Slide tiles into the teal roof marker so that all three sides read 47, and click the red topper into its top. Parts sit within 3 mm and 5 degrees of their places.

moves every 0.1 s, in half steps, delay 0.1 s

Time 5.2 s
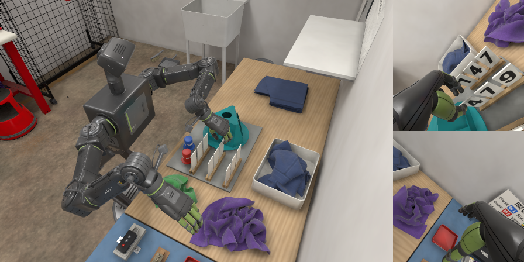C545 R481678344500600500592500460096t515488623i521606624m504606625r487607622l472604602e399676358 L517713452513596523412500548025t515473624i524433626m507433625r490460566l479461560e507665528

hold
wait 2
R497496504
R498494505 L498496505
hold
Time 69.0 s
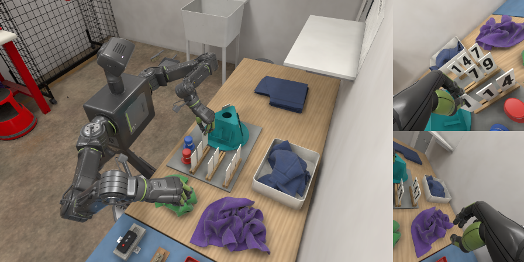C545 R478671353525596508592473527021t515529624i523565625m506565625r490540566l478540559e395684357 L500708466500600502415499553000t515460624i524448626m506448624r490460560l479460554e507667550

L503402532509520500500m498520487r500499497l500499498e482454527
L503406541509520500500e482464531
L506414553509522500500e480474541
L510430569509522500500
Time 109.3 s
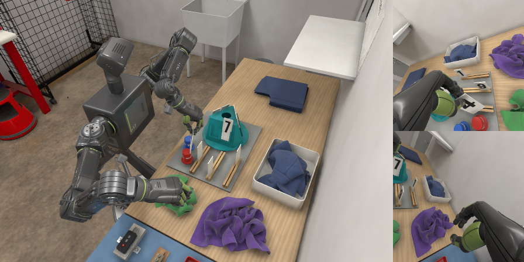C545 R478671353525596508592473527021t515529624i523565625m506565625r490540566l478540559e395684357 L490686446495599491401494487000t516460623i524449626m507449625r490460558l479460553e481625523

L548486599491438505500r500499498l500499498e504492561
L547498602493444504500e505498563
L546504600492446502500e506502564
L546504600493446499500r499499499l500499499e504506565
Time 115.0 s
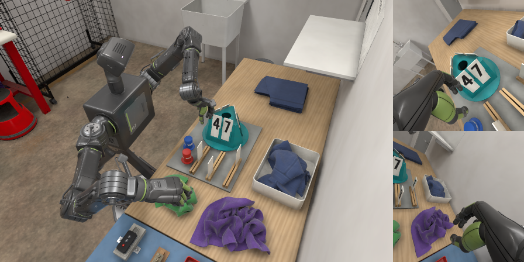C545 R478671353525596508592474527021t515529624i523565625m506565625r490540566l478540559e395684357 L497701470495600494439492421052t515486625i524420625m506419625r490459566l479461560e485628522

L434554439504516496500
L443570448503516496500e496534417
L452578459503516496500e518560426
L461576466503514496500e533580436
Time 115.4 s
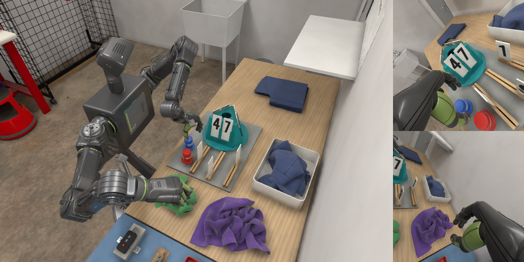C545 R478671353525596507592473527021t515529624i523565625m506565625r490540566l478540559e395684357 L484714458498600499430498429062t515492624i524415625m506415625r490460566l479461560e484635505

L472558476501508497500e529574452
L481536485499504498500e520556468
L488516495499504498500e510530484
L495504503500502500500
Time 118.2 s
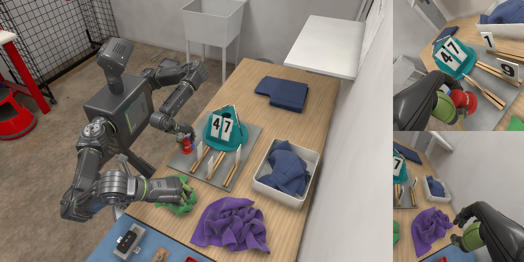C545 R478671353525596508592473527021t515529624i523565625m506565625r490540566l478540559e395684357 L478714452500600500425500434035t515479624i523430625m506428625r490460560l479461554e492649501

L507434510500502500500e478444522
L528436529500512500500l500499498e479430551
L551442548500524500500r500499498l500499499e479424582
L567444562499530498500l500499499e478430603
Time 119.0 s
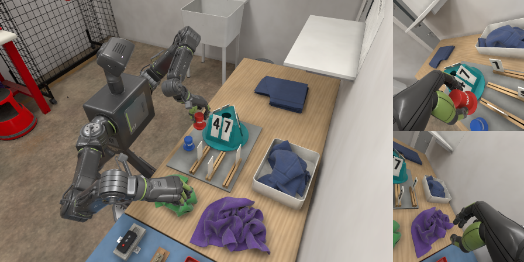C545 R478671354525596507592473527021t515529624i523565625m506565625r490540566l478540559e395684357 L499690470500600500409500459035t515479624i523430625m506428625r490458556l478459551e486627537

L584480574502532499500e519534609
L585488576499532498500e515542609
L584498577499532498500e514554603
L574514570502534499500e515564591
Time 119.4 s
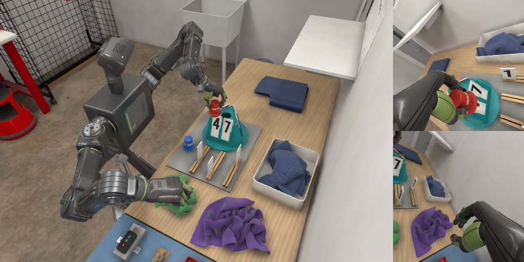C545 R478671354525596508592473527021t515529624i523565625m506565625r490540566l478540559e395684357 L519687487500600499401499485035t515479624i523430625m506428625r490457556l478458551e489636560

L563530558502532499500
L538538535501526497500
L514538515501518497500
L502522504
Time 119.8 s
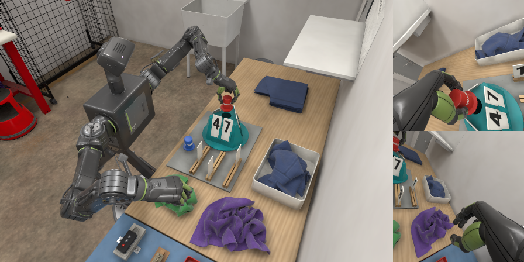C545 R478671354525596507593474527021t515529624i523565625m506565625r490540566l478540559e395684357 L528695495500600500400500505035t515479624i523430625m506428625r490457556l478458551e491647572

hold
hold
hold
L494508501502500499500t501482496i499508498m500509497r500500501l500500501
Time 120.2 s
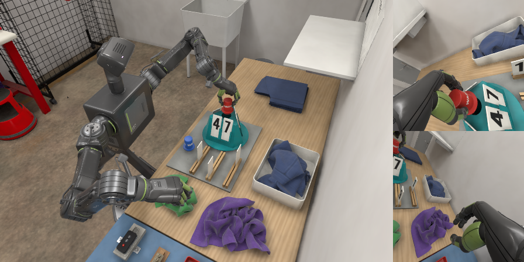C545 R478671353525596508592473527021t515529624i523565625m506565625r490540566l478540559e395684357 L528696495500600500400500506035t515479624i523430625m506428625r490457556l478458551e491648572

L491518500505500497500t503470491i499514497m500515495
L490524498505500497500t504462486i498518495m500518493
L493524499504500498500t504462486m499519493
L496524500502500499500t504461485i497519494m499520492r500500499
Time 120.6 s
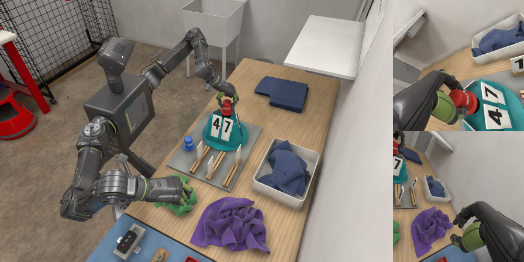C545 R478671353525596507592474527021t515529624i523565625m506565625r490540566l478540559e395684357 L527701494502600504400502506033t515478624i524431625m506429625r490457557l478458552e492648571

L498522501l501500499
L499520503
L500518504
L499518503
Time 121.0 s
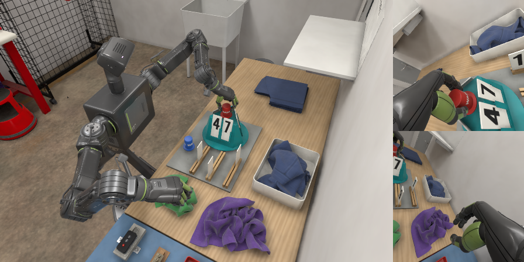C545 R478671354525596507592474527021t515529624i523565625m506565625r490540566l478540559e395684357 L527704494502600504400502506033t515478624i523431625m505429625r490457556l478458551e493650571

L499526503
L500532504e504504494
L501538506m500519493
hold
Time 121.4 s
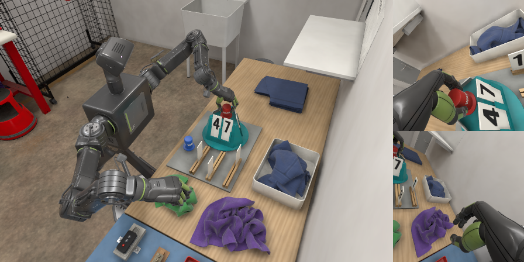C545 R477671354526596507592473527021t515529624i523565625m506565625r490540566l478540559e395684357 L527705494503600503400503506033t515477624i523430625m505428625r490457556l478458551e493650570

hold
L500536504
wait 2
L500526504t503469490i499517496m500517495
L500514504t503474492i499514496m500514496
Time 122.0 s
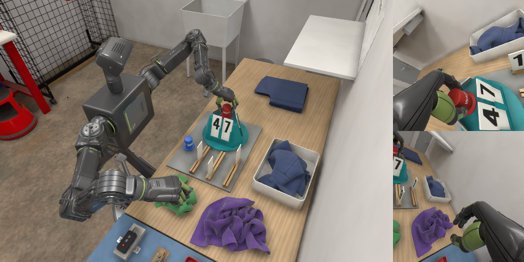C545 R477671354526596507592473527021t515529624i523565625m506565625r490540566l478540559e395684357 L527705494503600503400503506033t515477624i523430625m505428625r490457556l478458551e493650570

L500504504t502477494i499513497m501513497
L497496504t502480495i499511497m501512497
L497490504t501481496i499510498m500510497
L497488504t501482496i499509498m500510497
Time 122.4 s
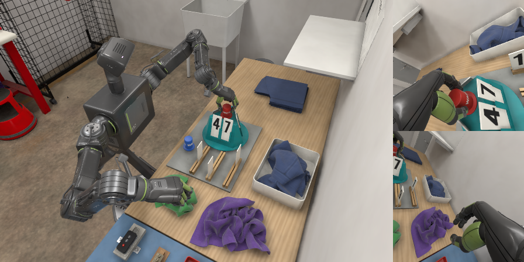C545 R478671353525596508593474527021t515529624i523565625m506565625r490540566l478540559e395684357 L527705494501600504400501506034t516478624i524430625m506428625r490457556l478458551e493649570

L497488504t500483496m500509497
L496490502t501483496i499508498
Lt501484497m500508498
hold
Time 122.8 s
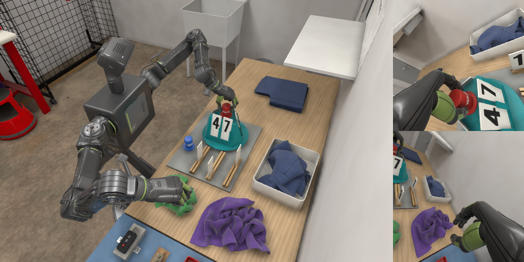C545 R478671354525596507592473527021t515529624i523565625m506565625r490540566l478540559e395684357 L527704494502600504400501506035t515479624i524430625m506428625r490457556l478458551e493649570

Li499507499
hold
hold
hold
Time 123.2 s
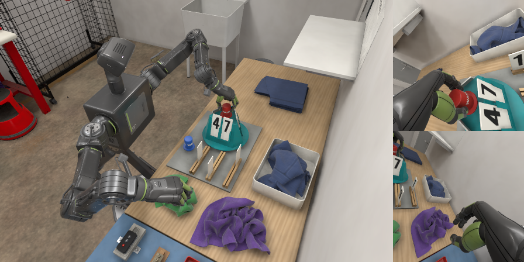C545 R478671354525596507592474527021t515529624i523565625m506565625r490540566l478540559e395684357 L527703494502600504400502506035t515478625i524430626m506428626r490457556l478458551e493649570

hold
L499500503
L499504503t501488498i499506499m500506498
L499504503t500496499i500502499m500502499
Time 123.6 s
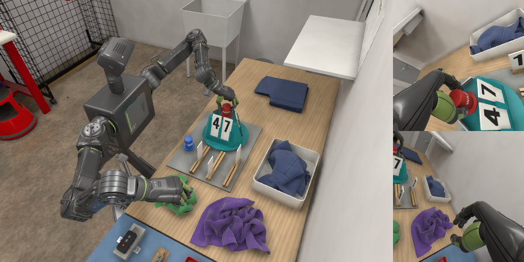C545 R478671354525596507592474527021t515529624i523565625m506565625r490540566l478540559e395684357 L527704494502600504400502506035t516478625i524430626m506428626r490457556l478458551e493649570

L497502504t500501500i500499500m500499500
L497500504t500503500i500497500m500497500
Lt500505500i500495500m500495500
Lt499512499i499487499m500489499r500502504l500501504
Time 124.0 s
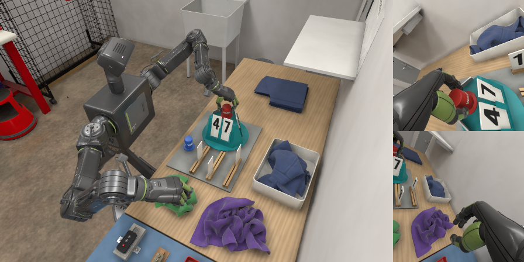C545 R478671354525596507592473527021t515529624i523565625m506565625r490540566l478540559e395684357 L527704494502600504400502506041t516481625i525427626m506424626r490457556l478458551e493649571

Lt499509500i499489500m500492500r500501504l500501503
Lt500505500i499494500m500496500r500502507l501502506
Ll500501503
Lt500499500r500500504
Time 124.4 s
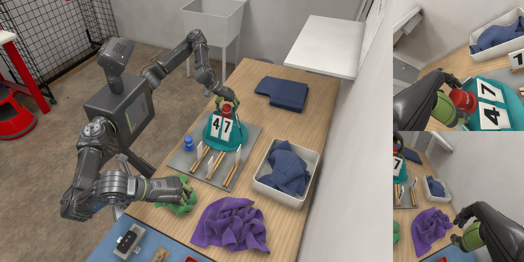C545 R478671354525596507592474527021t515529624i523565625m506565625r490540566l478540559e395684357 L527705494502600504400502506058t515489624i524417626m506417626r490459562l478461556e493649571

Lr500500502l500500502
Lr500500502
L499494503
L499480503r500500502l501500502
L496464502
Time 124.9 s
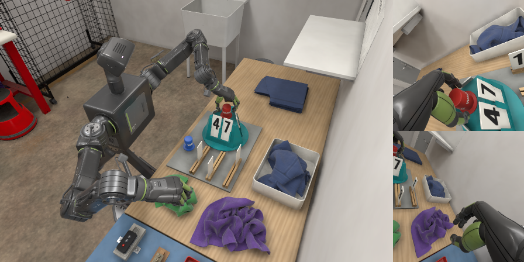C545 R478671354525596507592474527021t515529624i523565625m506565625r490540566l478540559e395684357 L527704494502600504400502506057t515489624i524417626m506417626r490459565l478461558e493649571

L495448503
L489436505e483474502
L471432514e476472510
L452436524e471478519
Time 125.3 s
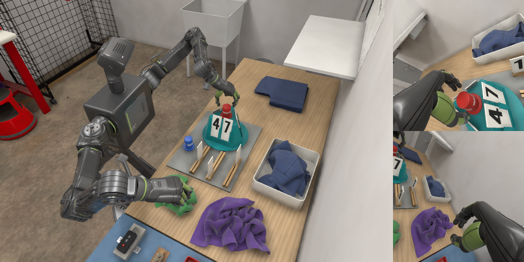C545 R478671354525596507592474527021t515529624i523565625m506565625r490540566l478540559e395684357 L525692495502600504400502506057t515489624i524417626m506417626r490459566l479461559e489644572

L436444532e471484526
L429454533e471486528
L440466528e476490523
L459478521
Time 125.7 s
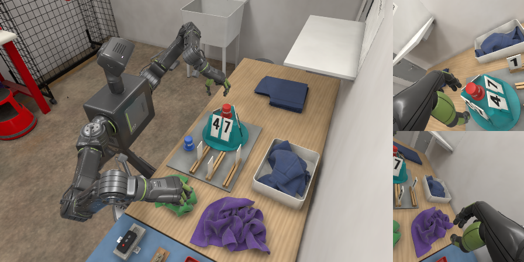C545 R478671354525596507592473527021t515529624i523565625m506565625r490540566l478540559e395684357 L512681501503600504400502506057t515489624i524417626m506417626r490459566l479461559e483641577

L479490511
L494496505
hold
hold
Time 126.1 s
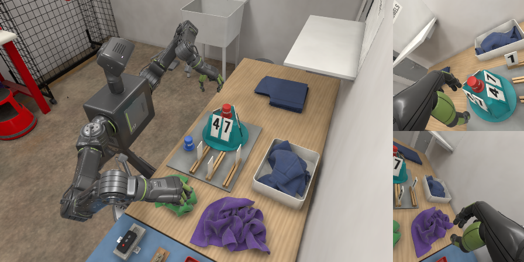C545 R478671354525596508592474527021t515529624i523565625m506565625r490540566l478540559e395684357 L509680502502600504400502506057t515489624i524417626m506417626r490459566l479461559e482641578

hold
hold
hold
hold
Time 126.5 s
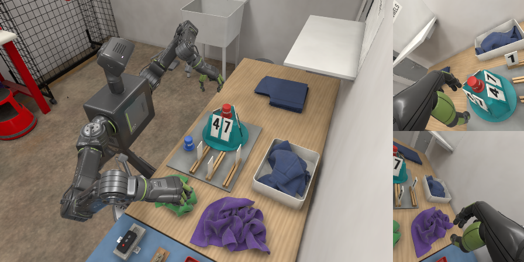C545 R478671354525596507592473527021t515529624i523565625m506565625r490540566l478540559e395684357 L509680502502600504400502506057t515489624i524417626m506417626r490459566l479461559e482641578

hold
hold
hold
hold
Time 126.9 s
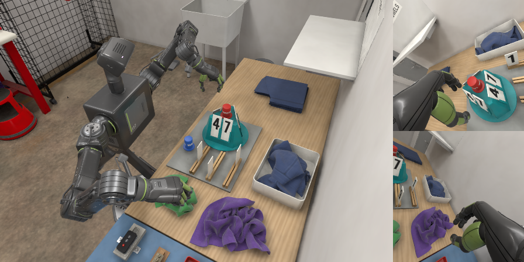C545 R478671354525596507592474527021t515529624i523565625m506565625r490540566l478540559e395684357 L509680502502600504400502506057t515489624i524417626m506417626r490459566l479461559e482641578

done
